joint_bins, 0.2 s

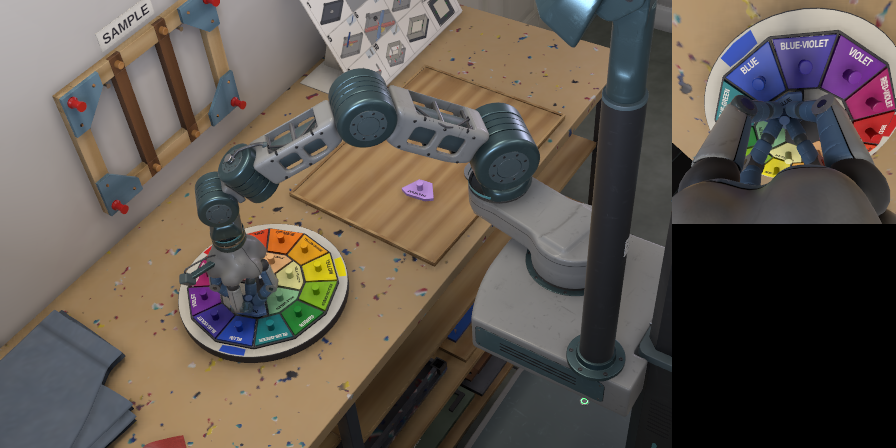R joints 13 -60 49 74 0 58 108, 552 312 53, 0 0 -100, 48 -88 0, 14, tips 0 -16 157, 17 0 157, 0 17 157, -16 0 157. Torso joints 578. Base. Camera -376 1017 1388, 48 -50 -72, -80 -58 -13

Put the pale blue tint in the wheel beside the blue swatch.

128 129 119 129 128 136 127 66 128 117 128 138 128 128 128 138 128 118 128 128 128 128 128 128
